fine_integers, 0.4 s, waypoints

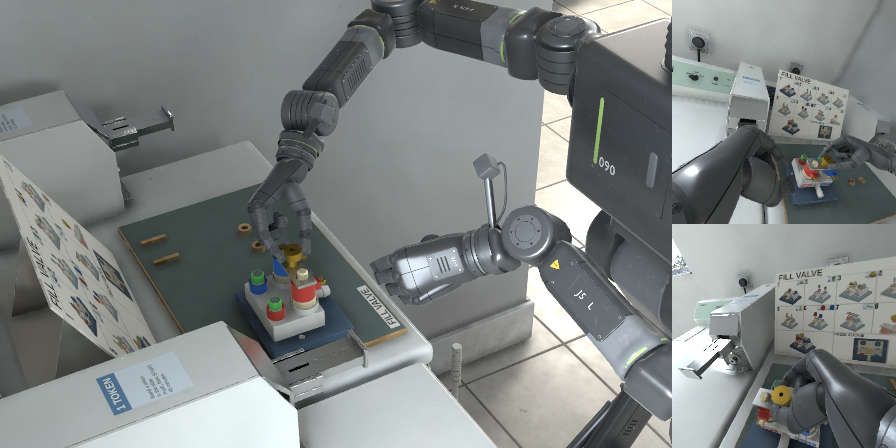R 497 -220 140, 2 71 -71, 100 -2 0, 12, tips 15 27 124, 15 65 125, 6 43 73, -10 41 65, -21 39 58. L 431 -43 214, 6 -81 -58, -100 -8 0, 6, tips 15 -31 124, 15 -63 126, 6 -43 74, -10 -40 66, -21 -39 59. Base. Camera 1009 991 1141, -35 -73 -59, -89 46 -3
49663,-22027,13982,-17829,-17436,-7434,1210,1477,2724,12417,1518,6528,12542,621,4340,7267,-989,4051,6472,-2096,3904,5813,43060,-4287,21369,17221,-15901,8911,646,1508,-3149,12409,1531,-6256,12563,586,-4333,7415,-1002,-4004,6591,-2137,-3932,5923,0,0,0

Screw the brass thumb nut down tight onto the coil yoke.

49448,-22047,13976,-20541,-15113,-8447,8,2021,6935,10452,2303,2640,10445,624,4336,6859,-984,4034,6071,-1993,3905,5459,43000,-4241,21397,17214,-15896,8917,665,1556,-3146,12404,1506,-6235,12490,620,-4343,7384,-1000,-4005,6579,-2107,-3943,5927,-6,0,0
